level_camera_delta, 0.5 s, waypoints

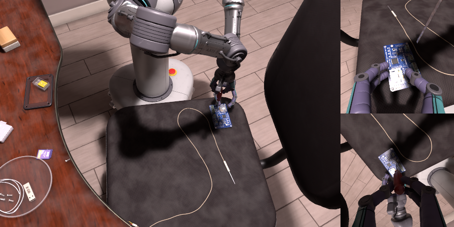R 151 700 524, 0 100 1, -95 0 32, 6, tips 0 -8 94, 8 10 96, -8 8 95. L 183 818 557, -10 64 -76, -99 1 14, 23, tips 0 17 96, 8 -17 97, -8 -17 97. Camera 1344, 0 85 53, 100 0 0

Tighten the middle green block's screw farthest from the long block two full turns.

R499528497498496500494t500516490i500482491m500489495 L500508495500499500501t500500500i500500500m500500500
